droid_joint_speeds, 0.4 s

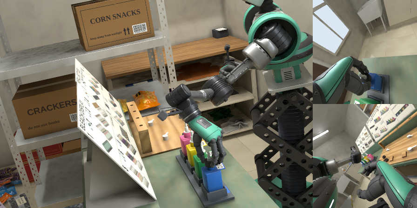R joints -27 12 -2 139 95 -80 14, 197 -5 183, -59 80 -1, 81 59 -1, 51, tips 15 14 124, 24 80 126, 6 80 125, -10 40 66, -21 39 60. L joints 61 13 63 79 -81 -95 65, 305 686 132, 2 4 -100, 84 -54 0, 25, tips 15 -24 124, 24 -63 125, 7 -66 125, -10 -43 56, -22 -42 51. Torso joints 256. Base. Camera 200 1676 707, 22 -91 -34, -97 -17 -17

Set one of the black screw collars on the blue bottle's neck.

[0.00, 0.00, -0.01, 0.00, -0.01, 0.00, 0.00, 0.47, 0.000, 0.000, 0.000, 0.000, 0.000, 0.000, 0.000, 0.000, 0.000, 0.000, 0.000, 0.000, 0.000, 0.000, 0.000, -0.28, -0.24, 0.13, 0.78, 0.96, 0.54, -1.80, 0.90, -0.001, -0.008, -0.005, -0.001, 0.005, 0.000, -0.001, 0.005, 0.000, 0.000, 0.000, 0.000, 0.000, 0.000, 0.000, 0.000, 0.000, 0.000, 0.000]
